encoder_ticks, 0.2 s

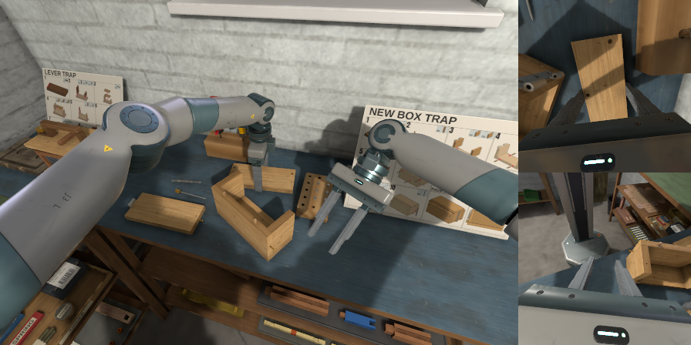R joints 83 28 -90 77 129 -94 -102, 554 -89 115, -61 36 -71, 50 87 1, 50. L joints 92 7 -123 41 -63 71 -55, 801 135 15, 0 0 -100, 99 10 0, 93. Torso joints 713. Base. Camera 226 -61 636, 67 24 -70, 30 -95 -4
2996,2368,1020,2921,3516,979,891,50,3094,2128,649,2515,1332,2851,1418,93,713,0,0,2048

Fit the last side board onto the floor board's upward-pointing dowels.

2996,2368,1020,2922,3516,979,891,50,3105,2132,650,2523,1333,2857,1422,83,713,0,0,2048
